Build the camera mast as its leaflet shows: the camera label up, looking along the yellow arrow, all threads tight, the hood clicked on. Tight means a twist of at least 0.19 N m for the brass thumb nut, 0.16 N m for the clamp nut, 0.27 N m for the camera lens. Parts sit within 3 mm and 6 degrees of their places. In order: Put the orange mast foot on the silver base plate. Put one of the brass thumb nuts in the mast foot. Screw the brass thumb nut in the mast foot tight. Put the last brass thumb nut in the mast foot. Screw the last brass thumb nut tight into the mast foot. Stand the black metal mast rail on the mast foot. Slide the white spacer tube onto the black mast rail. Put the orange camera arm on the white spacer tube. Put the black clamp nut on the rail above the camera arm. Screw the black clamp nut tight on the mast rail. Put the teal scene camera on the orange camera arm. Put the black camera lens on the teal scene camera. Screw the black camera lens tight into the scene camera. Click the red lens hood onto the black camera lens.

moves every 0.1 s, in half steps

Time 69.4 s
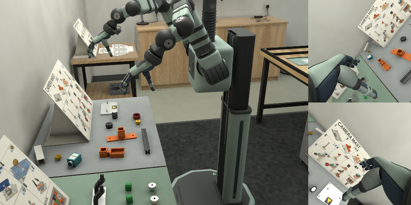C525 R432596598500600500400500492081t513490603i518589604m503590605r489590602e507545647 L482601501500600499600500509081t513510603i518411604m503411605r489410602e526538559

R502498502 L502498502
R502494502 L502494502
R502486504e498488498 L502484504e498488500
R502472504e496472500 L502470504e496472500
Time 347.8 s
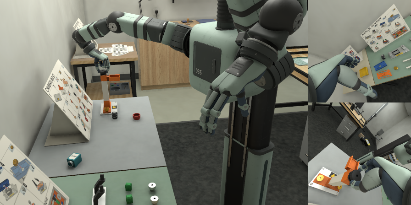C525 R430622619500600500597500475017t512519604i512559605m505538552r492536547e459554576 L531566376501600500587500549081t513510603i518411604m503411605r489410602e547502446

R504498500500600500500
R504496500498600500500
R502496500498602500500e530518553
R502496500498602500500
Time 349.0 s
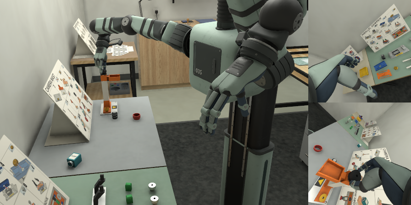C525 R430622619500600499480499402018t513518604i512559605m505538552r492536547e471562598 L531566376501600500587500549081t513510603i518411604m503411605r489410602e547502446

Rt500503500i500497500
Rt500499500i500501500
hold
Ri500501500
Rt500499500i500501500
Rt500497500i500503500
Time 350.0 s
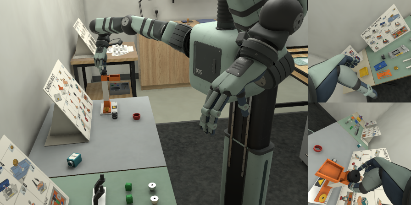C525 R430622619500600499480499402027t512512604i512566605m505536558r492535551e471562598 L531566376501600500587500549081t513510603i518411604m503411605r489410602e547502446

Rm500500504r500499505
Rm500501503
Rm500501502
Rr500500501
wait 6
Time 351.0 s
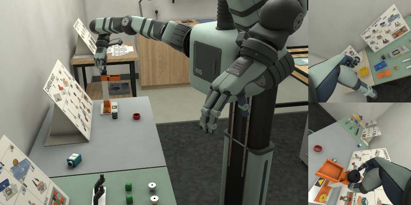C525 R430622619500600499480499402028t512512604i512567605m505537562r492534555e471562598 L531566376501600500587500549081t513510603i518411604m503411605r489410602e547502446

R506498499502492500500t500501500
R508500499502478500500
R506500499502446502500
R504500500502416502500
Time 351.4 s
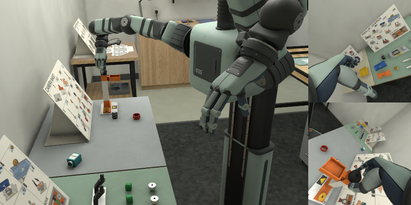C525 R431622619500600500501500400027t512512604i512567605m505537562r492534555e470561596 L531566376501600500587500549081t513510603i518411604m503411605r489410602e547502446

R506498499500402500500
R504498500500398500500
R504498500500398502500
R504498500500400502500
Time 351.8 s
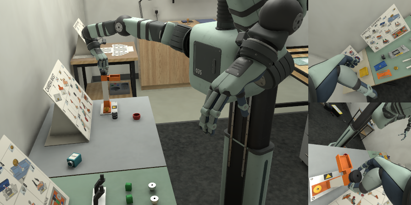C525 R431622620500600500569500428027t512512604i512567605m505537562r492534555e465560589 L531566376501600500587499549081t513510603i518411604m503411605r489410602e547502446

R504498500502400502500
R502498498502398502500
R502496498500400502500
R502496500500400500500
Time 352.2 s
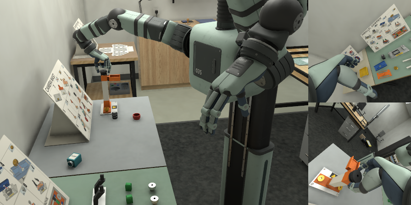C525 R430622619500600500600500497027t512512604i512567605m505537562r492534555e460550575 L531566376501600500587500549081t513510603i518411604m503411605r489410602e547502446

R504496502502400500500
R504498500502400502500
R502498500500400502500
R502498500500398500500
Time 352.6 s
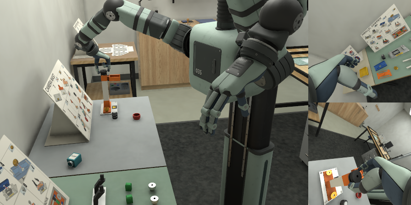C525 R430622620500600499575501567027t512512604i512567605m505537562r492534555e460538558 L531566376501600500587500549081t513510603i518411604m503411605r489410602e547502446

R502498500500398500500e510468428
R502498498500400502500
R502498498500398502500
R502498500500398502500
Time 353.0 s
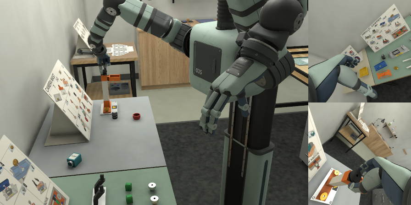C525 R430622619501600499507501600027t512512604i512567605m505537562r492534555e463531546 L531566376501600500587500549081t513510603i518411604m503411605r489410602e547502446

R502498500500400502500
R502498500500398502500
R502498500500398502500
R502500500500398502500
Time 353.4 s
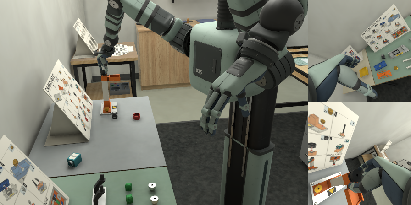C525 R430622619501600499436501577027t512512604i512567605m505537562r492534555e466526554 L531566376501600500587500549081t513510603i518411604m503411605r489410602e547502446

R502500502500400502500
R500498502500398502500
R502498500498396500500
R504498500498402500500
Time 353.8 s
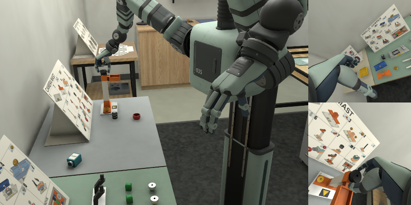C525 R430622619500600500401500511027t512512604i512567605m505537562r492534555e471527575 L531566376501600500587500549081t513510603i518411604m503411605r489410602e547502446

R504498500500424500500
R504500500500450500500
R504498498500472500500
R504498498500488500500
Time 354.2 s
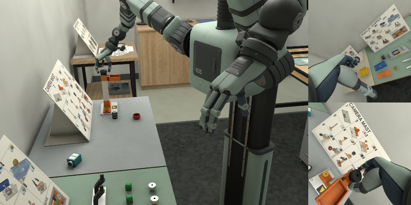C525 R430622619501600500405501470027t512512604i512567605m505537562r492534555e473532585 L531566376501600500587500549081t513510603i518411604m503411605r489410602e547502446

hold
hold
R502498502
hold
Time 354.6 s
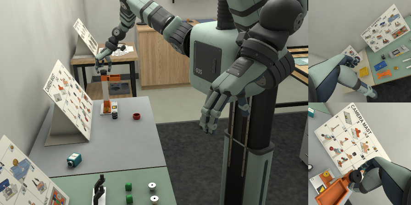C525 R431622619501600500405501469027t512512604i512567605m505537562r492534555e473533586 L531566376501600500587500549081t513510603i518411604m503411605r489410602e547502446

R502498500500498502500
hold
R504498498500500500500
Rt500502500i500498500
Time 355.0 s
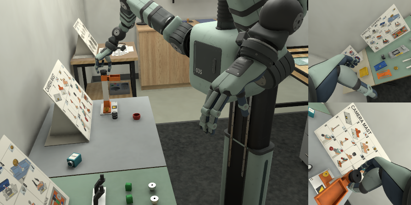C525 R430622619500600500405500468027t512512604i512567605m505537562r492534555e473533586 L531566376501600500587500549081t513510603i518411604m503411605r489410602e547502446

Rt500505500i500495500
hold
Rt500504500i500495500
Rt500504500i500495500
